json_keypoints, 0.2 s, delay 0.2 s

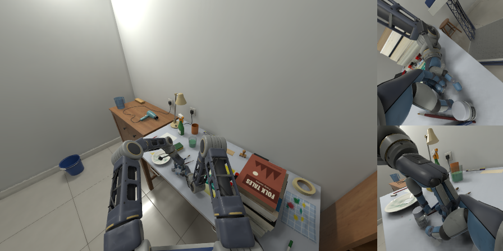R 731 40 17, 36 82 -45, 92 -40 0, 38, tips 12 14 105, 20 65 105, 5 65 105, -8 34 55. L 728 36 39, 0 1 -100, 53 85 1, 34, tips 12 -16 105, 20 -63 105, 6 -62 105, -8 -34 56. Camera 152 -4 794, 83 -4 -56, -5 -100 0
{"right": {"points": [687.9, -58.3, 71.6, 703.9, 51.5, 17.4, 757.4, 28.1, 17.3], "thumb": [12.5, 13.7, 104.6], "index": [20.1, 64.8, 105.4], "middle": [5.3, 64.8, 105.3], "ring": [-8.2, 33.8, 55.2]}, "left": {"points": [728.0, 34.7, 158.6, 742.7, 58.5, 38.8, 714.0, 12.6, 38.4], "thumb": [12.4, -15.8, 104.9], "index": [19.8, -62.8, 105.5], "middle": [5.5, -62.4, 104.8], "ring": [-8.5, -34.1, 55.8]}}

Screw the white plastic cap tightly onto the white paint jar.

{"right": {"points": [677.5, -77.7, 71.9, 693.6, 32.1, 17.8, 747.0, 8.7, 17.6], "thumb": [12.4, 14.0, 104.5], "index": [20.1, 64.7, 105.4], "middle": [5.2, 64.7, 105.3], "ring": [-8.2, 33.8, 55.3]}, "left": {"points": [727.8, 28.4, 177.8, 742.7, 52.3, 58.0, 713.7, 6.1, 57.7], "thumb": [12.5, -15.3, 104.2], "index": [19.8, -62.7, 105.5], "middle": [5.5, -62.3, 104.8], "ring": [-8.2, -33.9, 55.4]}}
